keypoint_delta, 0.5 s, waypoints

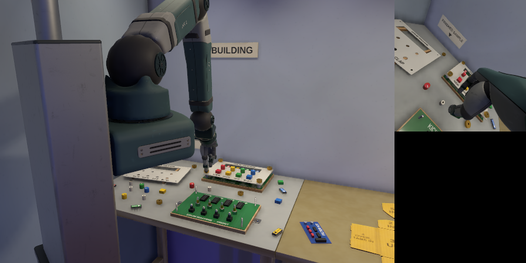R 37 442 1136, 0 100 -1, 34 1 94, 21, tips 15 22 124, 15 72 125, 6 44 74. Base. Camera 550, 0 26 97, 100 1 0

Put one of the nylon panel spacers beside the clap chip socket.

R500561503498500496501500505t500500500i500500500m500500501 B500500500
